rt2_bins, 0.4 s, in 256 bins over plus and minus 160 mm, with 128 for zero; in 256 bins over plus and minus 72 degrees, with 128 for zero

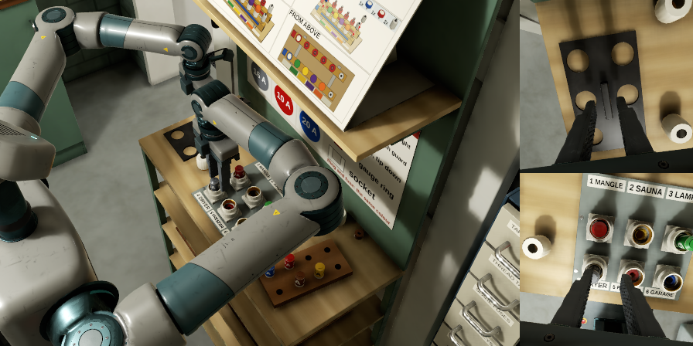R 503 100 90, 0 0 -100, -5 -100 0, 40. L 598 325 54, 1 0 -100, -6 -100 0, 30. Base. Camera 54 -696 1202, 37 52 -77, 81 -59 -1

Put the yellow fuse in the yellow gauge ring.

0 141 56 129 128 128 128 175 128 128 128 128 128 128 196 128 128 128
